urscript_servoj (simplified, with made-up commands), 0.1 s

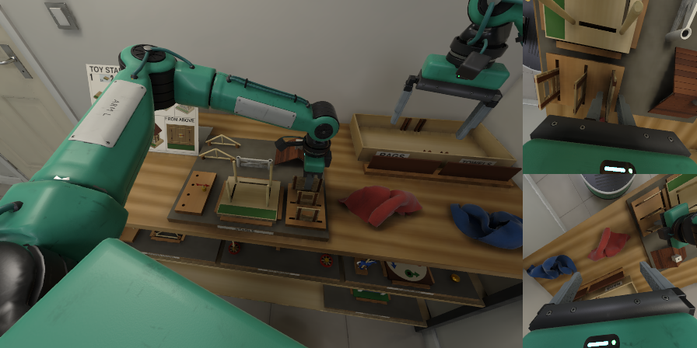R joints 108 26 -90 85 -75 99 -120, 624 -100 314, 1 0 -100, 0 100 0, 110. L joints 98 29 -109 98 95 -74 -4, 587 105 77, 0 0 -100, 95 31 0, 26. Torso joints 603. Camera 129 35 574, 62 30 -72, 44 -90 0
right: servoj([1.8899, 0.4529, -1.5667, 1.4816, -1.3027, 1.7305, -2.0899])
right: rq_move(0)
left: servoj([1.7114, 0.5031, -1.9013, 1.7125, 1.6534, -1.2941, -0.0782])
left: rq_move(195)
set_torso([0.603])

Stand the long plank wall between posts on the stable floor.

left: servoj([1.7114, 0.5023, -1.9006, 1.7112, 1.6547, -1.2952, -0.0789])
left: rq_move(255)
